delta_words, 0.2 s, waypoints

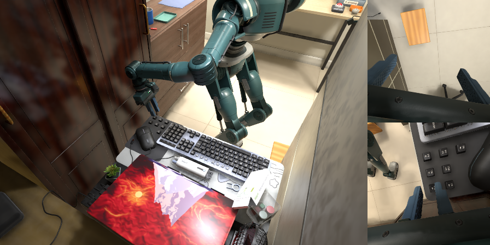R -132 711 747, 31 94 -16, -46 0 -89, 23. L 818 564 992, 0 100 0, 74 0 67, 110. Base. Camera 753, 0 72 69, 100 0 0

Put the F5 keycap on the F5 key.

R left 13 down 4 near 39 tipaway 0 L right 0 B500500501
